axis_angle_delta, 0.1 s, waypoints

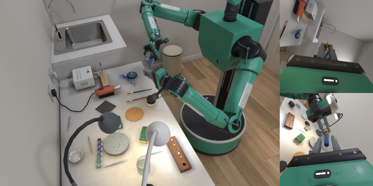R 621 82 1088, 57 81 -11, 39 -15 91, 34. L 660 151 1082, 38 -92 -8, 18 -1 98, 16. Base. Camera 937 931 1697, -21 -71 -67, -93 35 -8

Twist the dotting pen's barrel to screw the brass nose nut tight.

right position: 0.2 0.3 0.0; rotation: -0.02 0.07 -1.00 1.2
left position: 0.0 0.0 0.0; rotation: 0.70 -0.47 0.53 0.3; gripper: 0.0
base: 0.0 0.0 0.0
